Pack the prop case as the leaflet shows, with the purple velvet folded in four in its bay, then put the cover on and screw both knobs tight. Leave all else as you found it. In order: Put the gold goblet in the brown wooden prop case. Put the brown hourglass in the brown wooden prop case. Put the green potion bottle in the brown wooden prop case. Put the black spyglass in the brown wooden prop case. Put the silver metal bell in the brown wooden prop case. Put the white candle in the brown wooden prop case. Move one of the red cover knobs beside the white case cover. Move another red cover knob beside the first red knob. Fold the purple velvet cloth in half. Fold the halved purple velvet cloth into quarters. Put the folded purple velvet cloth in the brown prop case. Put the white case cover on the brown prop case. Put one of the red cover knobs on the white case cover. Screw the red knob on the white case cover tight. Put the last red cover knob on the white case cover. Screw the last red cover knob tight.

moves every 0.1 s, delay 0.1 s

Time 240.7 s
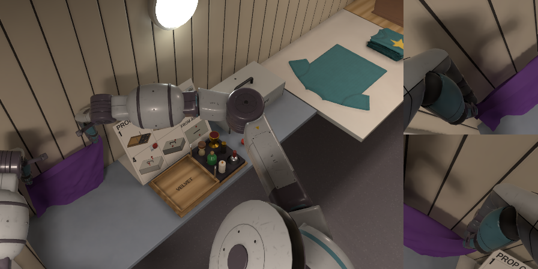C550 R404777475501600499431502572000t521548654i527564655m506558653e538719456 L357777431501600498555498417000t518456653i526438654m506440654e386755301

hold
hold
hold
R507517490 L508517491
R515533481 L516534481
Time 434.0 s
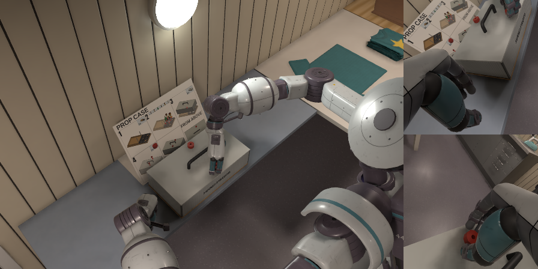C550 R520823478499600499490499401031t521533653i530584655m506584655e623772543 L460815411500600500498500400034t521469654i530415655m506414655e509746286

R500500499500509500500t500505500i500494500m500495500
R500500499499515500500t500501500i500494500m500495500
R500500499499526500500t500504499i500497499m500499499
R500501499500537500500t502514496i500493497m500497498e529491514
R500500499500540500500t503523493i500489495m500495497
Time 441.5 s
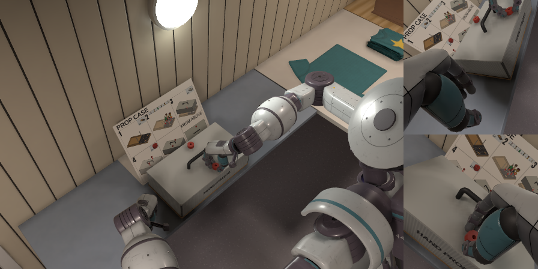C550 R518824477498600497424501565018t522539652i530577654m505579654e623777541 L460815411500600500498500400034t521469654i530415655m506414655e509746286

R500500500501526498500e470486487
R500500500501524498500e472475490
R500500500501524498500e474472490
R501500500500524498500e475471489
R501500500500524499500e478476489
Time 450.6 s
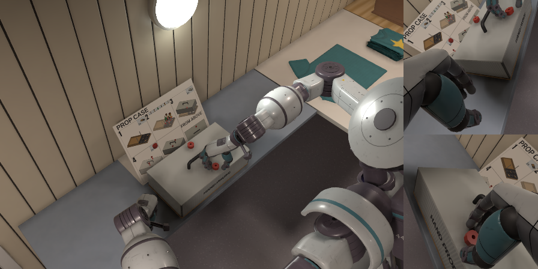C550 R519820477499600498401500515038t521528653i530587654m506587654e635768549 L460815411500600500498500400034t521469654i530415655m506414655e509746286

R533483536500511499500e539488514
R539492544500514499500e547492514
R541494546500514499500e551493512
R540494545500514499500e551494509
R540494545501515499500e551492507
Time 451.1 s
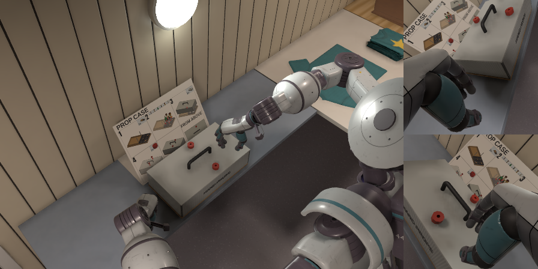C550 R536809496499600498406500534038t521528653i530587654m506587654e655762556 L460815411500600500498500400034t521469654i530415655m506414655e509746286

R540494545501515499500e550493504
R540494545501514499500e551493502
R540494546500514499500e550492499
R540494546500514499500e549492497
R540494546501514499500e547493495
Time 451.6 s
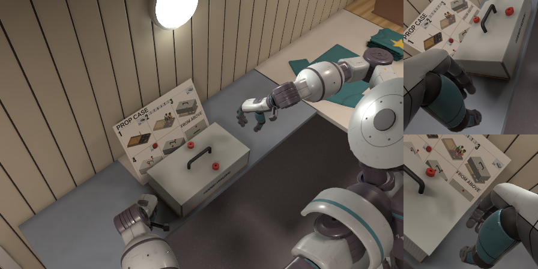C550 R557806520499600499418500558038t521528653i530587654m506587654e683758557 L460815411500600500498500400034t521469654i530415655m506414655e509746286

R540494545501514499500e545493493
R540494544500515499500e543494491
R540494544500515499500e541493490
R540495545501514499500e540493489
R539494546501514499500e537494488
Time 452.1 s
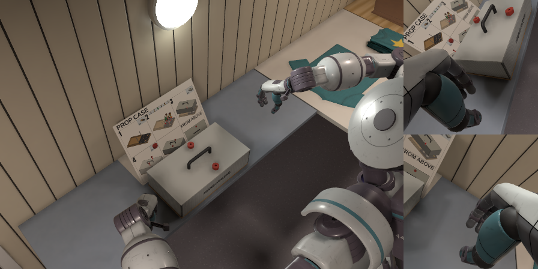C550 R579803545499600499437500577038t521528653i530587654m506587654e708754554 L460815411500600501498500400034t521469654i530415655m506414655e509746286

R539494545501514499500e534494487
R537494541501513499500e530494488
R524498526500508499500
R508499509500503500500
hold
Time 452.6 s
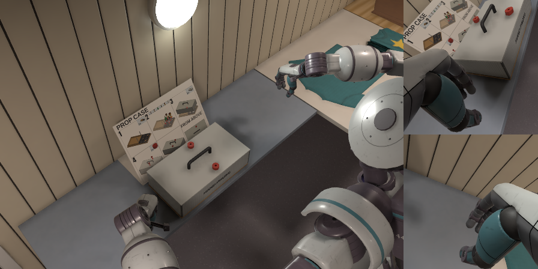C550 R598800566500600499456501590038t521528653i530587654m506587654e725752548 L460815411500600500498500400034t521469654i530415655m506414655e509746286

hold
hold
hold
hold
hold
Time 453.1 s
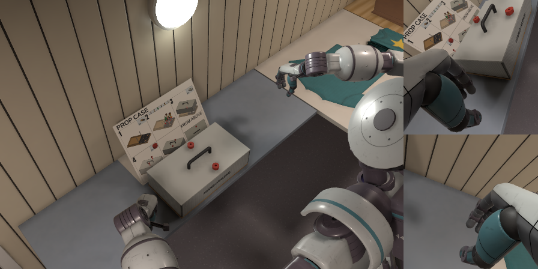C550 R598800566500600500456500590038t521528653i530587654m506587654e725752548 L460815411500600500498500400034t521469654i530415655m506414655e509746286

hold
hold
hold
hold
hold
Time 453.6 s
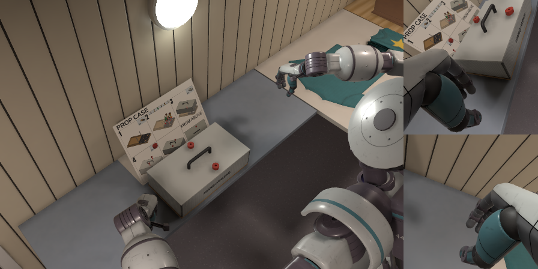C550 R597800566500600500456500590038t521528653i530587654m506587654e725752548 L460815411500600500498500400034t521469654i530415655m506414655e509746286

hold
hold
hold
hold
hold
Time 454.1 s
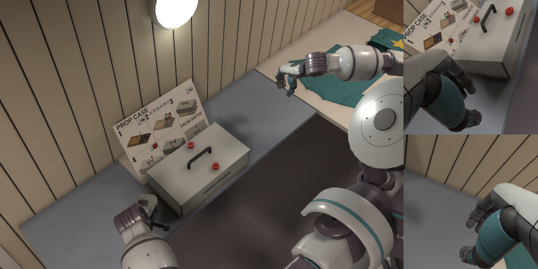C550 R598800566500600500456500590038t521528653i530587654m506587654e725752548 L460815411500600500498500400034t521469654i530415655m506414655e509746286

done
